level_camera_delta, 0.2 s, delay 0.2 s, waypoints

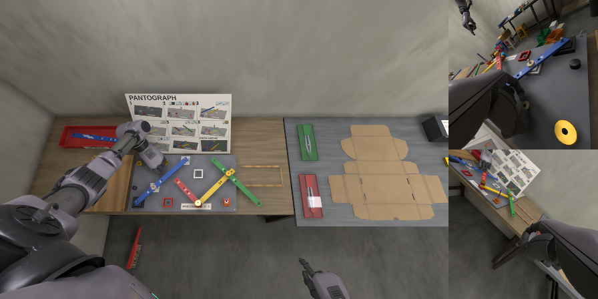R 273 773 -137, 0 100 0, -18 0 98, 0, tips 33 78 95, 26 110 121, 5 40 64, -11 37 59, -27 36 54. L -313 940 292, 0 100 0, -71 0 71, 7, tips 15 -29 108, 22 -58 109, 5 -44 74, -11 -40 65, -27 -38 59. Base. Head 35 68. Camera 939, 0 93 38, 100 0 0

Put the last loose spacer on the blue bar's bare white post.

Rt500500499i500499501m500500501r500500500l500500500 L500500500500501500493t501496499i500503498m500500498r500500498l500500498 B500500500
